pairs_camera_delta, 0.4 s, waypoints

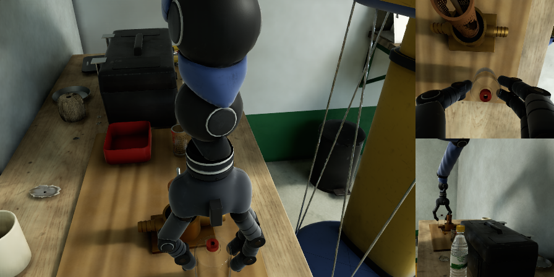R 6 183 533, 2 83 56, 99 -10 11, 51, tips 0 -37 176, 15 36 178, -15 36 178. Camera 531, -1 -83 -56

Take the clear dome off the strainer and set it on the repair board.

position x=+0 y=+0 z=+0 rotation rx=+0.2 ry=-0.1 rz=+0.3 grip=+23 thumb thumb_x=+0 thumb_y=-12 thumb_z=+0 index index_x=+0 index_y=+12 index_z=+0 middle middle_x=+0 middle_y=+12 middle_z=+0
